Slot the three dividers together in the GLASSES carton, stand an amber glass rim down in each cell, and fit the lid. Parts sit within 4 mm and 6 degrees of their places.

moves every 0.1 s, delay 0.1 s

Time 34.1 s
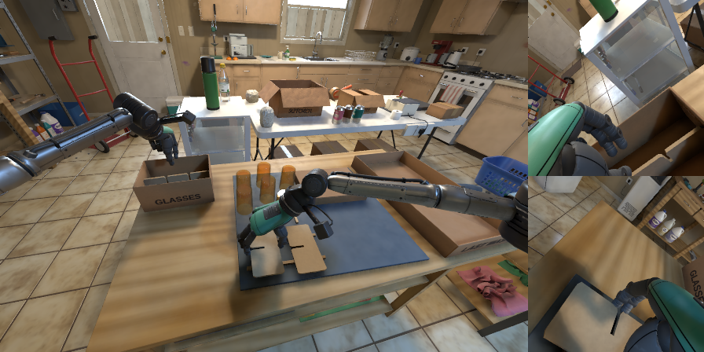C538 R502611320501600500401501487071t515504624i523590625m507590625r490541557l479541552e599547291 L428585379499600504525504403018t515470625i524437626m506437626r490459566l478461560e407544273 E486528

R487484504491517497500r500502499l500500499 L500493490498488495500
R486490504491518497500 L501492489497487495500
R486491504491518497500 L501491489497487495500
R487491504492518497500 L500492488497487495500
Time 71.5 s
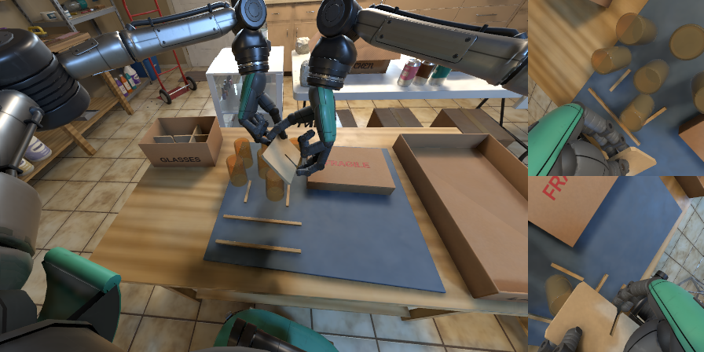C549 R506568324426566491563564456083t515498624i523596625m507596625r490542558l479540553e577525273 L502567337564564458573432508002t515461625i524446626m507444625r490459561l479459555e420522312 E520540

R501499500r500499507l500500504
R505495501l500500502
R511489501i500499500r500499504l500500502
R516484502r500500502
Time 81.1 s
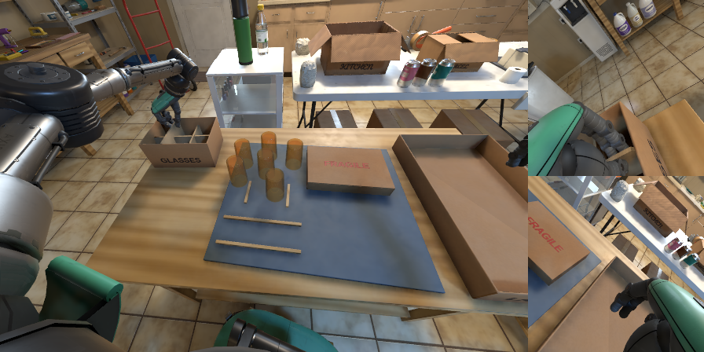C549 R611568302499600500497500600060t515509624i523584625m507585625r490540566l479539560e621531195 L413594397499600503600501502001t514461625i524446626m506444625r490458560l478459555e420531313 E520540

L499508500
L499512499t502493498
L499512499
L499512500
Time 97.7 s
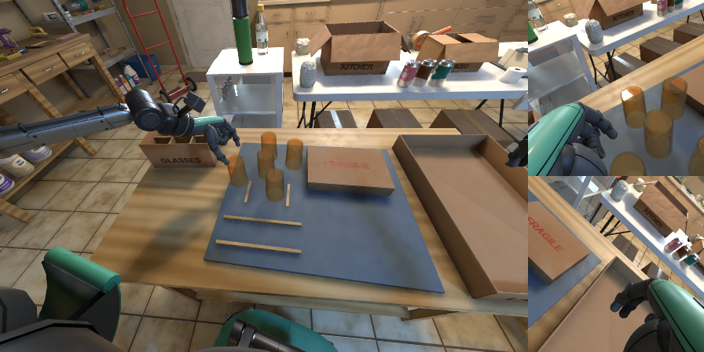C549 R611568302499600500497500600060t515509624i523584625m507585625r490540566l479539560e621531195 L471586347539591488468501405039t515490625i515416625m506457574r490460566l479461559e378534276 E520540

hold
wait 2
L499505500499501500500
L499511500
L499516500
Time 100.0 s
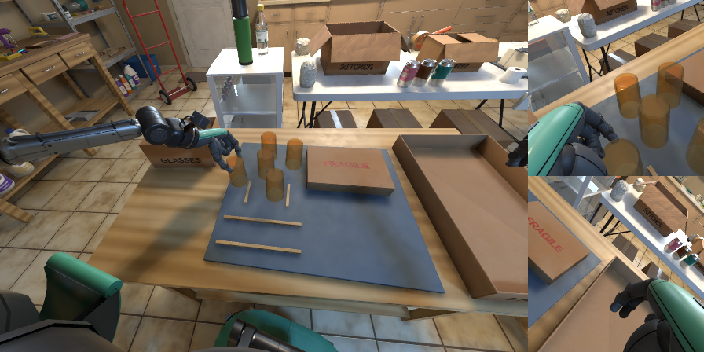C549 R611568302499600500497500600060t515509624i523584625m507585625r490540566l479539560e621531195 L471594347539591486466500406028t515484624i515425625m506457572r490460564l479461558e379534278 E520540

Lt501489499i501510499m500500497r500500497
Lm500500497r500500497l501500498
Lm500500497r500500497l500500498
Lm500500497r500500497l500500498
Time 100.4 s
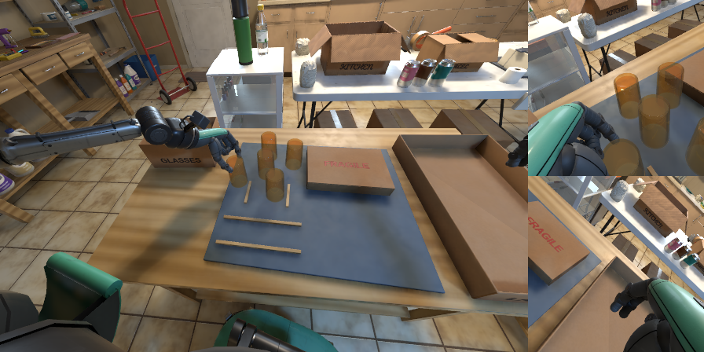C549 R611568302499600500497500600060t515509624i523584625m507585625r490540566l479539560e621531195 L471594347539591486466500406028t515483625i515425626m506456569r490460561l479461556e379534278 E520540

hold
L500495500i501511498m500500497r500499497l500499498
L500487500
L499474501m500500497l500499498
L496462502500502500500
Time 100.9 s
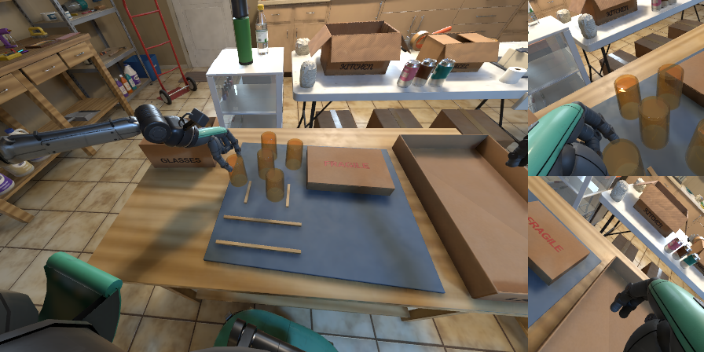C549 R611568302499600500497500600060t515509624i523584625m507585625r490540566l479539560e621531195 L471591347539591486466500406028t515483625i515425625m506456565r491459557l479460553e379534277 E520540

L491452506500505500500i501510498m500499498r499499499l500499499
L486447509500508500500
L478449514500510500500
L470455518499511500500r500498499l500499499
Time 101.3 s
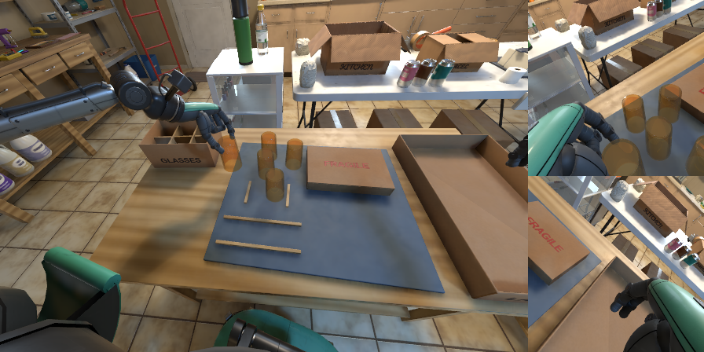C549 R611568302499600500497500600060t515509624i523584625m507585625r490540566l479539560e621531195 L468575349538591484461500408028t515483625i515425625m506456563r490459557l478459551e378533275 E520540

L462467523499512500500
L456479526500512500500
L451491529500512500500
L449497529500511501500
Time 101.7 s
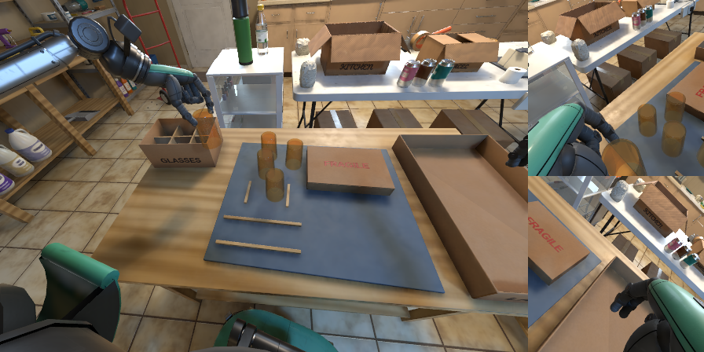C549 R611568302499600500497500600060t515509624i523584625m507585625r490540566l479539560e620531195 L453561357535591477447500415028t515483625i515425625m506455563r490457556l478458551e379531277 E520540

L449500529500511501500
L450501529500510501500e514492523
L455505527500510500500e518491525
L461508522501509500500
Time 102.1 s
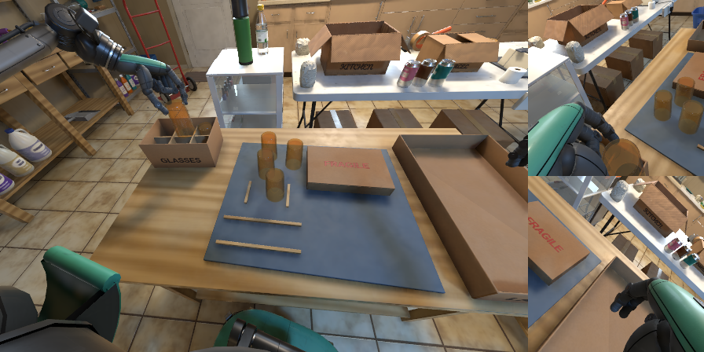C549 R611568302500600500497500600060t515509624i523584625m507585625r490540566l479539560e621531195 L431561370531591471433499426028t515483625i515425625m506455563r490457556l478458551e385528287 E520540

L472513516501507501500
L484514509500504501500
L493512504500502501500
hold
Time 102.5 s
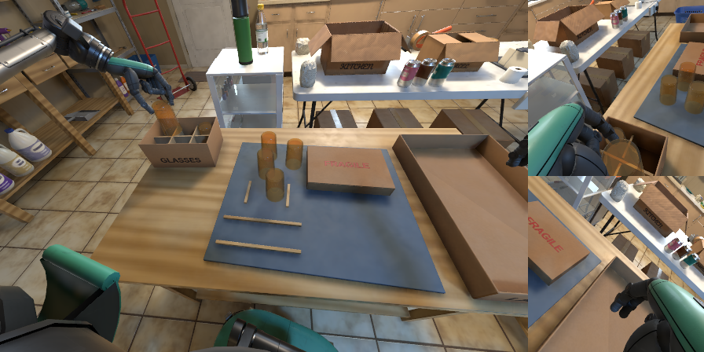C549 R611567302500600500497500600060t515509624i523584625m507585625r490540566l479539560e621531195 L421565376528591469427500432028t515483625i515425625m506455563r490457556l478458551e390528293 E520540

hold
hold
L501506500500500500500
L502514501
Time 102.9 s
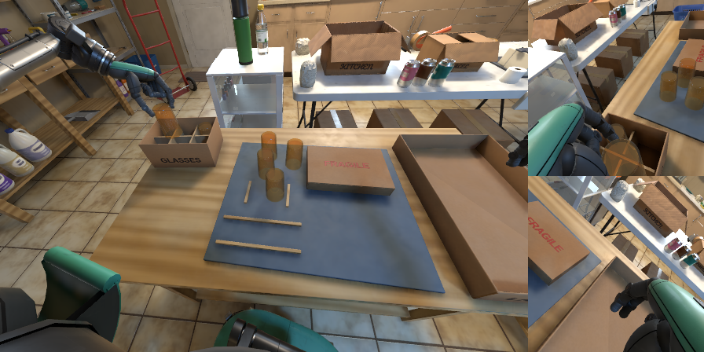C549 R611567302499600500497500600060t515509624i523584625m507585625r490540566l479539560e621531195 L420566376528591469426500432028t515483625i515425625m506455563r490457556l478458551e390528294 E520540

L502524500
L501530500
L500535499
L499535500
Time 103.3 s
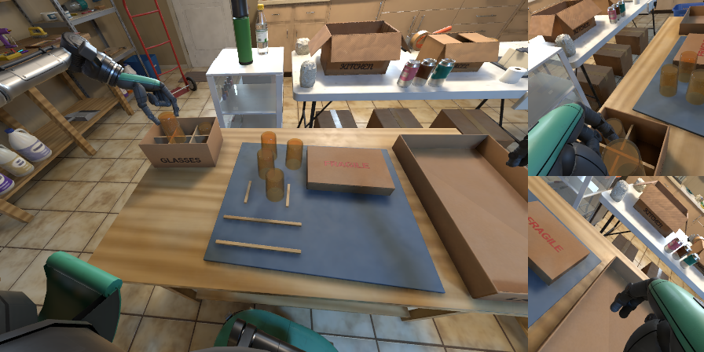C549 R611567302499600500497500600060t515509624i523584625m507585625r490540566l479539560e621531195 L421577376528591469426500432028t515483625i515425625m506455563r490457556l478458551e391532294 E520540

L499534500
L500530500
L500523499500500500500e503503504
L500515499
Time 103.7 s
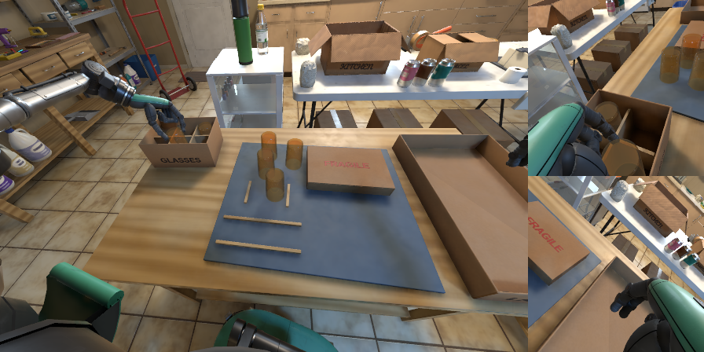C549 R611567302500600500497500600060t515509624i523584625m507585625r490540566l479539560e621531195 L421589376528591469426500432028t515483625i515425625m506455563r490457556l478458551e391535295 E520540

L500507499
hold
L500499500
hold
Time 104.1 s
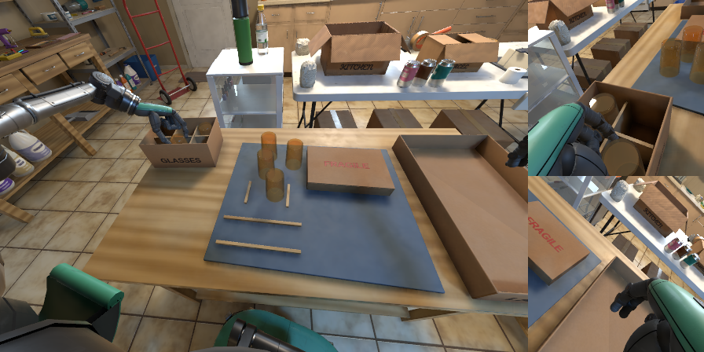C549 R611568302499600500497500600060t515509624i523584625m507585625r490540566l479539560e621531195 L421594376528591469426500432028t515483625i515425625m506455563r490457556l478458551e392535295 E520540

hold
L500501500
L500503501500500499500
L500505501
L500505500t500492499i500507499
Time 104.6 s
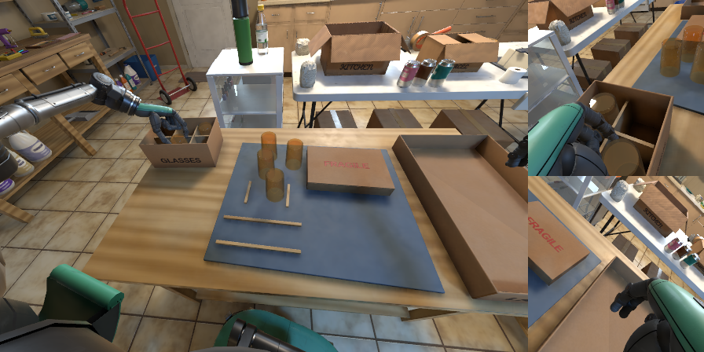C549 R611568302499600500497500600060t515509624i523584625m507585625r490540566l479539560e621531195 L421595377529591469426500432028t515483625i515425625m506455563r490457556l478458551e393536296 E520540

Lt500497500i500503500
Lt500501500i500499500
Lt500501500i500499500
Lt500502500i500498500
Lt500502500i500498500
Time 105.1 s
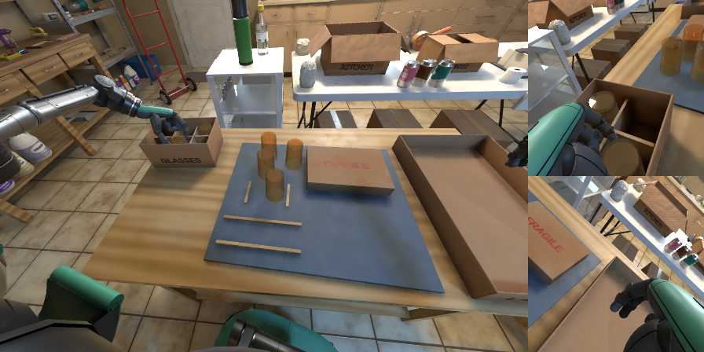C549 R611568302499600500497500600060t515509624i523584625m507585625r490540566l479539560e621531195 L421595376529591469426500432031t515485625i515423625m506455563r490457556l478458551e393536296 E520540

hold
Lm500501503r500502502l500501502
Lt500499500i500499500m500501507r500501504l500501503
Lm500501509r500503504l501502506
Lr500501506l500501503
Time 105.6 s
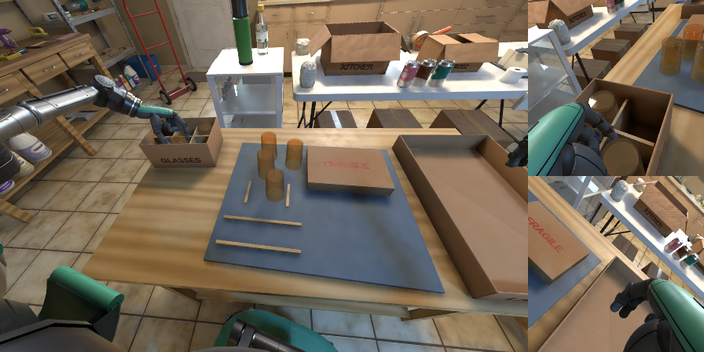C549 R611568302499600500497500600060t515509624i523584625m507585625r490540566l479539560e621531195 L421596376529591469426500432033t515486625i515421625m506457567r490458559l478459553e393536296 E520540

Lm500500505r500501503l501502504
Lr500500502l501501503
Lr500500502l501501503
L500495500
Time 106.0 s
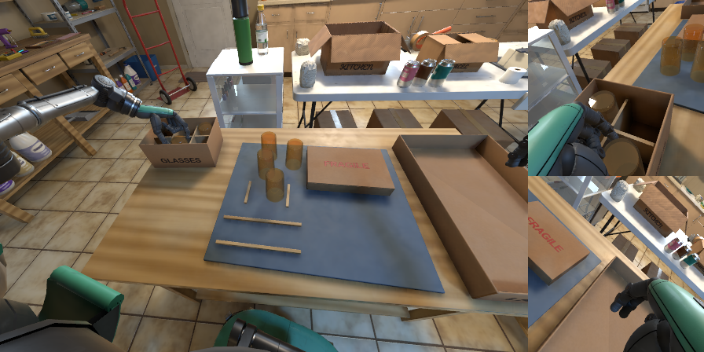C549 R611568302499600500497500600060t515509624i523584625m507585625r490540566l479539560e621531195 L421595376529591469426500432032t515486625i515421625m506457574r490460563l479461558e393536296 E520540

L500486500r500500502l500500501
L503475500501500501500t500505500i500495500r500500502l500500501
L510466499502500502500
L525470498505501504500
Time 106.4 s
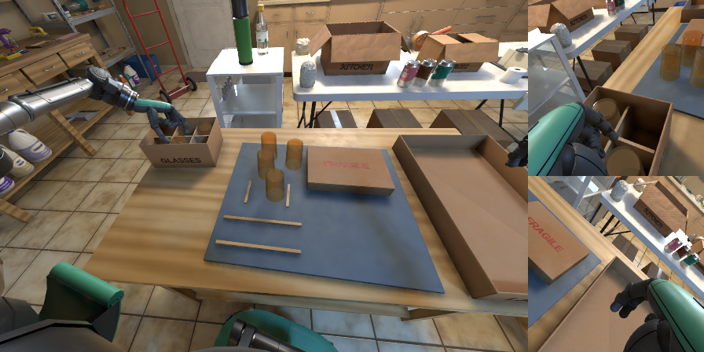C549 R611568302500600500497500600060t515509624i523584625m507585625r490540566l479539560e621531195 L422589376528591470426500432035t515488625i515419625m506457574r490460565l479461559e392535295 E520540

L544484497509501508500i500498500
L557496496512501510500
R500500500 L562500496513501511500
L562501496513501511500e502493502
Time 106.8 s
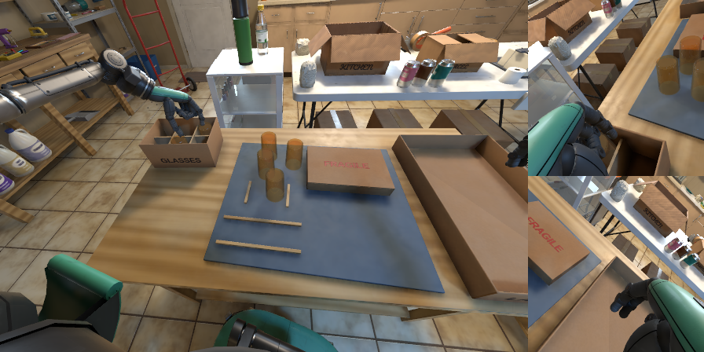C549 R611568302499600500497500600060t515509624i523584625m507585625r490540566l479539560e621531195 L439583376517597482426500433040t515491625i515416625m506457574r490460566l479461560e388532291 E520540

L563502495513501510500e508491509
L563502495513501510500e514490515
L563502495513501511500
L562502496513501511500
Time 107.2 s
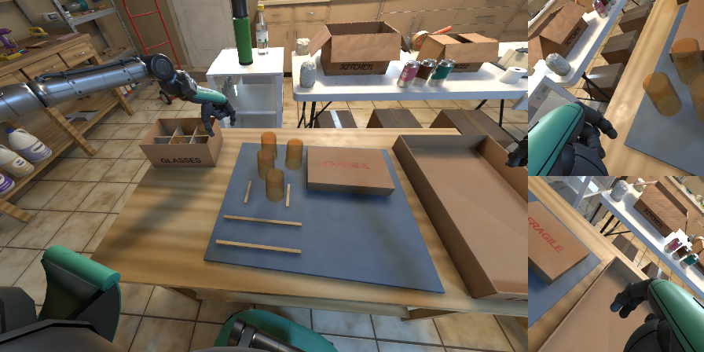C549 R611568302500600500497500600060t515509624i523584625m507585625r490540566l479539560e621531195 L467585374500600501425500434040t515491625i515416625m506457574r490460566l479461560e393528296 E520540

L562502496513501510500
L557502496512500510500e533488524
L549502496511500509500e536489523
L538501497509500507500e530491517
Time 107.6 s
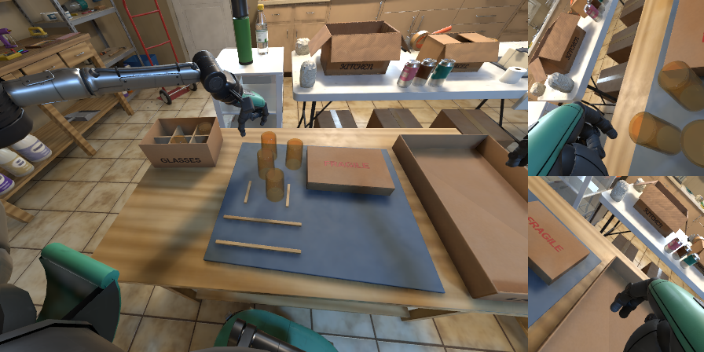C549 R611567302500600500497500600060t515509624i523584625m507585625r490540566l479539560e620531195 L487585373487598516424501435040t515491625i515416625m506457574r490460566l479461560e402524304 E520540

L528501498506500504500
L516501499503500503500
hold
L501499500
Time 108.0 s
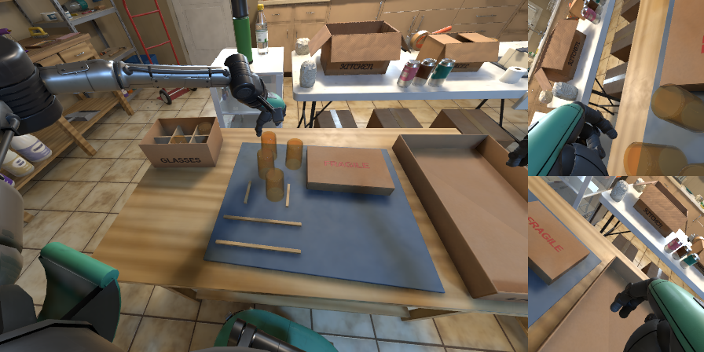C549 R611567302500600500497500600060t515509624i523584625m507585625r490540566l479539560e620531195 L497586373481595523424500435040t515491625i515416625m506457574r490460566l479461560e413522309 E520540

hold
hold
L499505499
L498511499
L498516499
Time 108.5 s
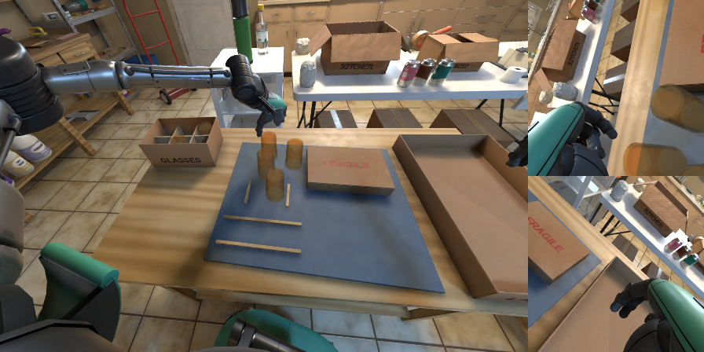C549 R611567302499600500497500600060t515509624i523584625m507585625r490540566l479539560e620531195 L497588373481595523424500435040t515491625i515416625m506457574r490460566l479461560e413523309 E520540

L499516500
L499515499
L500511500
L500506499
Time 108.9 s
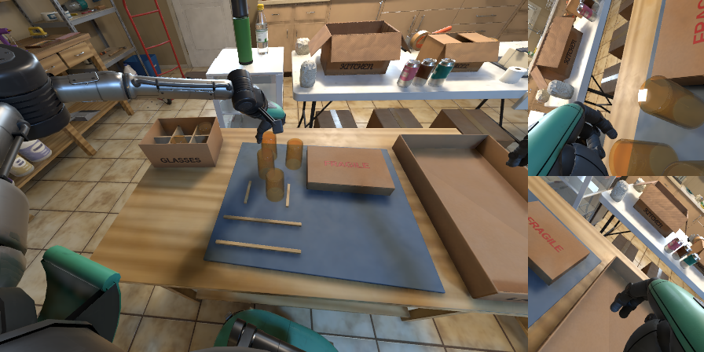C549 R611567302499600500497500600060t515509624i523584625m507585625r490540566l479539560e621531195 L496593372481595523424500435040t515491625i515416625m506457574r490460566l479461560e413525310 E520540

L500502500
hold
Lt500498500i500503500
Lt500496500i500505500
Li500505500
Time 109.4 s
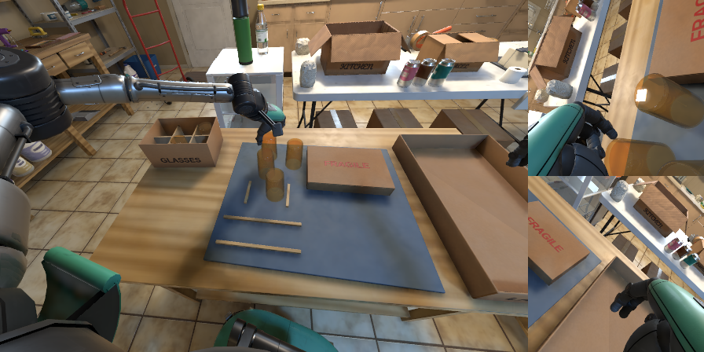C549 R611567302499600500497500600060t515509624i523584625m507585625r490540566l479539560e620531195 L496594372481595523424500435037t515489625i515418625m506457574r490460566l479461560e413525310 E520540

Lt500497500i500505500
Lt500497500i500505500
Lt500497500i500505500
Lt500496500i500505500
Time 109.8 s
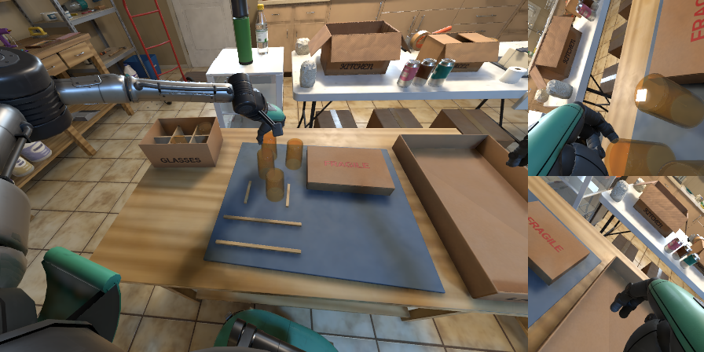C549 R611567302499600500497500600060t515509624i523584625m507585625r490540566l479539560e621531195 L496594372481595523424500435031t515486625i515423625m506457574r490460566l479461560e413525310 E520540

Lt500496500i499500500
Lt500497499i500503499
Lt501493499i501508499m500500498r500500498l500499498
Lt501491498i502511498m500500497r500500497l501500497
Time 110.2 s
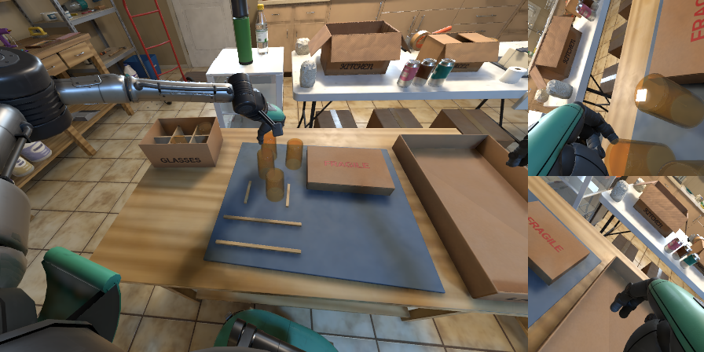C549 R611567302499600500497500600060t515509624i523584625m507585625r490540566l479539560e621531195 L496594372481595523424500435029t515484624i515424625m506457574r490460566l479461560e413525310 E520540

Lt500491499m500500497l501500497
Lt500490499i501511499m500500497r500500497l501500497
Lm500500497r500500497
Lt500489499i500510499m500500497l500500498
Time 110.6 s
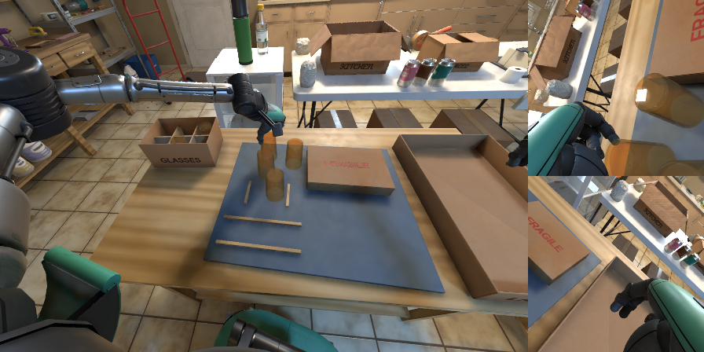C549 R611567302499600500497500600060t515509624i523584625m507585625r490540566l479539560e620531195 L496594372481595523424500435028t515484624i516426626m506457569r490460561l479461556e413525310 E520540

Lm500500497r500500497l500500498
L500495500
L500487500m500500497r500499497l500499498
L499475500
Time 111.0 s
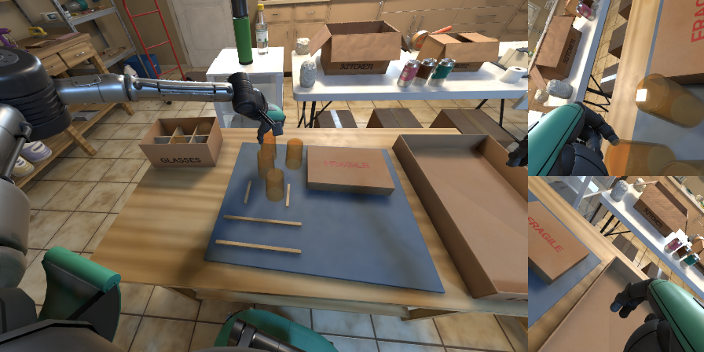C549 R611567302499600500497500600060t515509624i523584625m507585625r490540566l479539560e621531195 L496592372481595523424500435028t515484624i515426626m506457566r491460559l479460553e413525310 E520540

L497464500e495484495
L492454502m500499498r499499499l500499499
L486449504
L477451506
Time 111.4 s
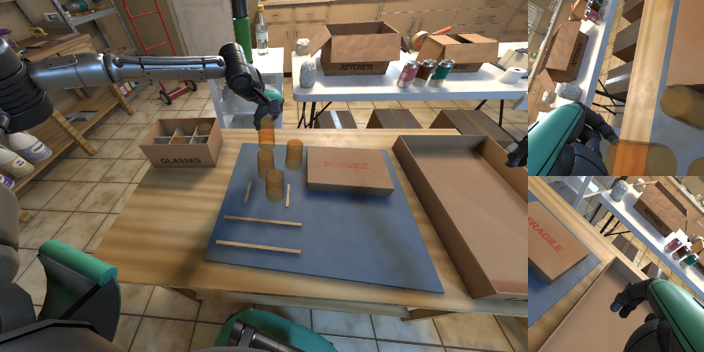C549 R611568302499600500497500600060t515509624i523584625m507585625r490540566l479539560e620531195 L493576373481595523424501435028t515484624i515426626m506456563r490459557l478459552e409519307 E520540

L469455509m500499499r500499499l500499499
L460464512500499500500
L453476513
L448488514500499501500e477504483
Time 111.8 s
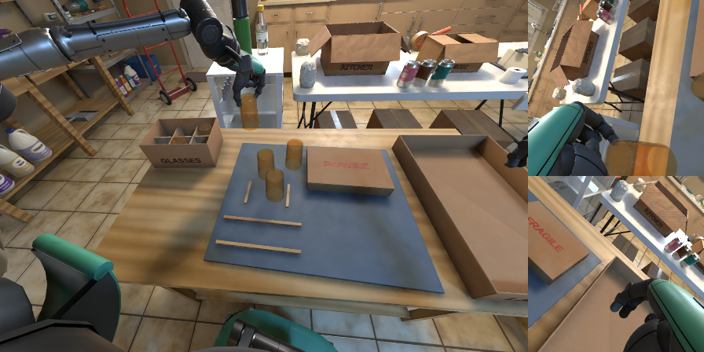C549 R611568302499600500497500600060t515509624i523584625m507585625r490540566l479539560e620531195 L481562377481595523424501435029t515484624i515426626m506455563r490458556l478458551e403518303 E520540

L446495515e478506483
L445499515e480508484
L445500515e482510485
L445499515500499500500e485508486
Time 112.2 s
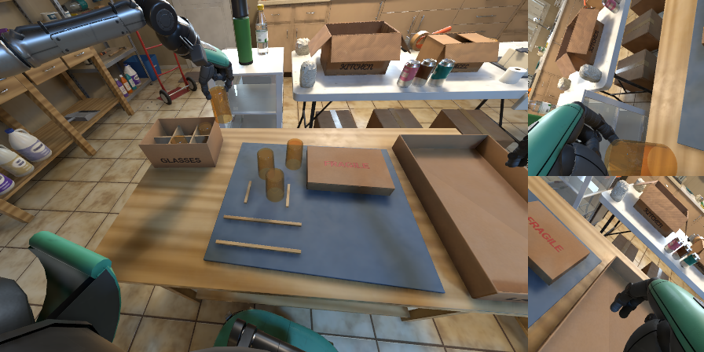C549 R611568302499600500497500600060t515509624i523584625m507585625r490540566l479539560e621531195 L457560384480595523424500435029t515484624i515426626m506455563r490458556l478458551e392521295 E520540

L445499515e487507488
L446500515500499501500e490506490
L447501515e493505493
L452505513e495505495
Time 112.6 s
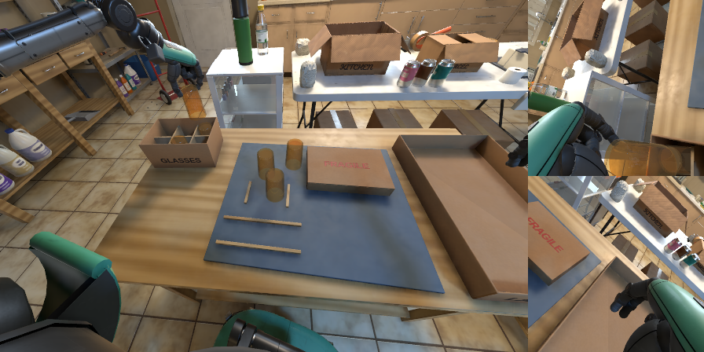C549 R611568302499600500497500600060t515509624i523584625m507585625r490540566l479539560e621531195 L435561390480595523425500434029t515484624i515426626m506455563r490458556l478458551e388524291 E520540

L460508511e497504497
L472512507500499500500
L485513504
L494510501
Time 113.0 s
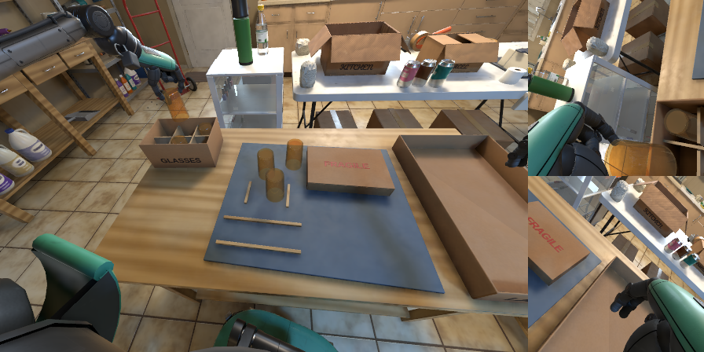C549 R611568302500600500497500600060t515509624i523584625m507585625r490540566l479539560e621531195 L423565394480595522426500433029t515484624i515426626m506455562r490458556l478458551e387526289 E520540

L498505500
L500501500
hold
hold
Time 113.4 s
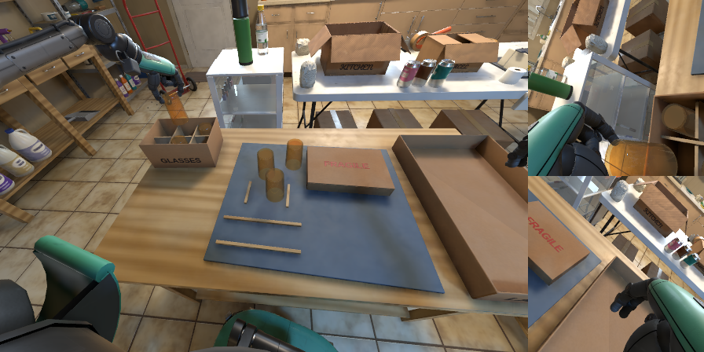C549 R611568302499600500497500600060t515509624i523584625m507585625r490540566l479539560e621531195 L422567394480595523426500433029t515484624i515426626m506455562r490458556l478458551e387526289 E520540

L502506500
L504513500500500499500
L503524500
L501530500
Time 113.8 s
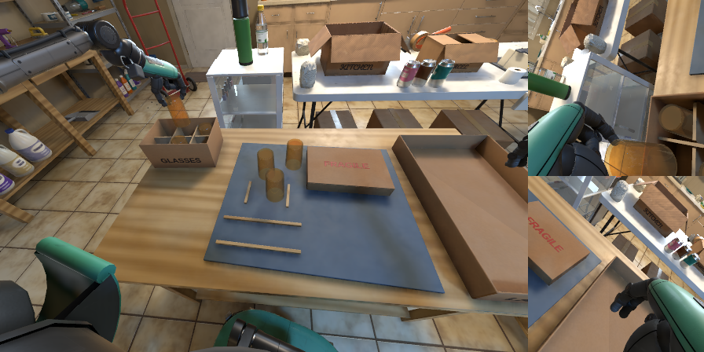C549 R611568302499600500497500600060t515509624i523584625m507585625r490540566l479539560e621531195 L423570394481595523426501433029t515484624i515426626m506455562r490458556l478458551e387527289 E520540

L499535499
L500536499
L500534499
L500530499
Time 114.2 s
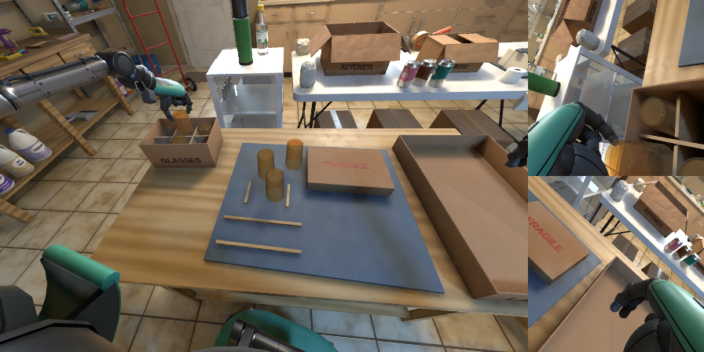C549 R611568302500600500497500600060t515509624i523584625m507585625r490540566l479539560e621531195 L423586394481596522426501433029t515484624i515426626m506455562r490458556l478458551e387530290 E520540

L500523499
L500516499t499490499i502510498r500499500
L500507500501500500500
L500502500
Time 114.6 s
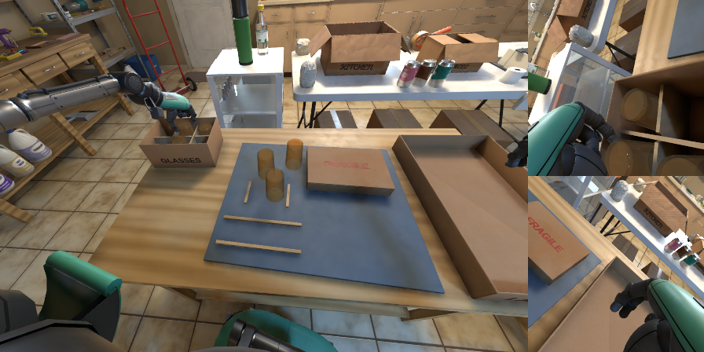C549 R611568302500600500497500600060t515509624i523584625m507585625r490540566l479539560e621531195 L423593394481595523426501433029t514484625i516426625m506455562r490457556l478458551e387532290 E520540

hold
hold
L500501500
L500504500t501489498
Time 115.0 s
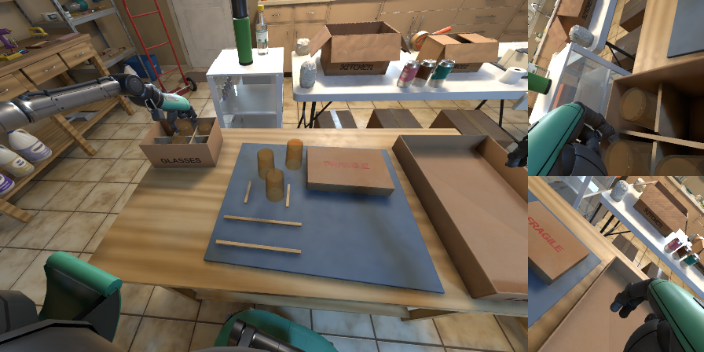C549 R611568302499600500497500600060t515509624i523584625m507585625r490540566l479539560e621531195 L423594394481595523426501433029t514484625i516426625m506455562r490457556l478458551e387532290 E520540

L500505500
L500505500499500499500t501492499i500507499
Lt500498500i500503500
Lt500501500i500499500
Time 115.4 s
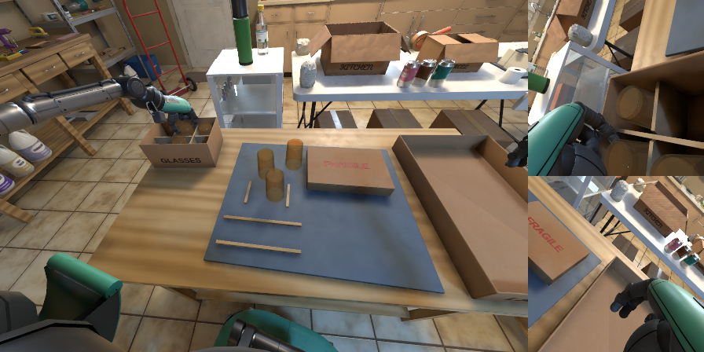C549 R611568302499600500497500600060t515509624i523584625m507585625r490540566l479539560e621531195 L423596394482596522426501433029t514485624i515426625m506455562r490457556l478458551e388532291 E520540

Lt500501500
Lt500502500i500498500
Lt500502500i500498500
Lt500502500i500498500
Li500497500m500500501r500500501l500500501
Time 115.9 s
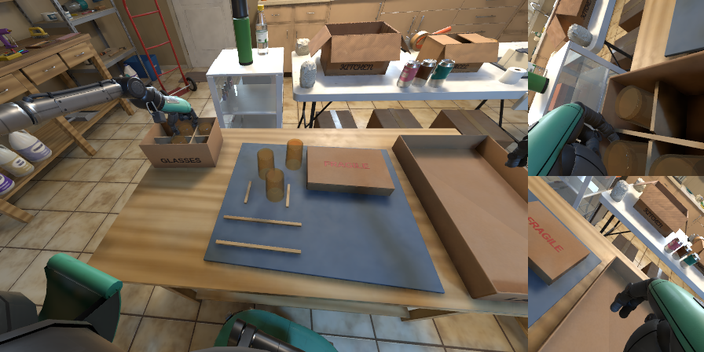C549 R611568302499600500497500600060t515509624i523584625m507585625r490540566l479539560e621531195 L423596394481596522426501433034t514488624i516423625m506455563r490457556l478458551e388532291 E520540

Lt501499500m500501505r500503503l501502503
Lt501498500m500502507r500502506l501503504
Lt501498500m500502508r500500504l500501504
Lm500500506r500500503l500501503
Lr500500502
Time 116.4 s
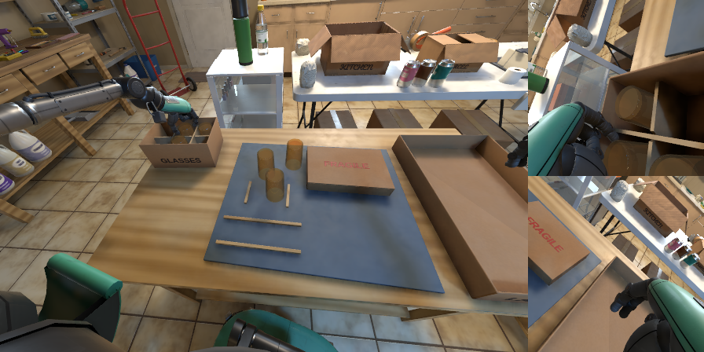C549 R611568302499600500497500600060t515509624i523584625m507585625r490540566l479539560e621531195 L423596394481596522426501433033t514487624i516421625m506457571r490459561l478460556e388532291 E520540

Lr500500502l500500502
L500495500t501499500r500500502l501500502
L500487500r500500502e499494499
L502476499t501504500i500495500m500500501
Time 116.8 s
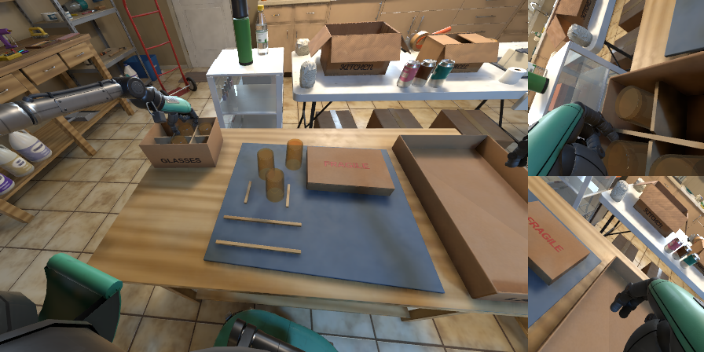C549 R611568302499600500497500600060t515509624i523584625m507585625r490540566l479539560e621531195 L423595394481596522426501433033t515487624i516421625m506456573r490459564l478461558e388532291 E520540

L506466496t500504500r500501501l500500501
L517469489501501501500r500501501
L533483480l500500501
L545496474501501502500t500501500
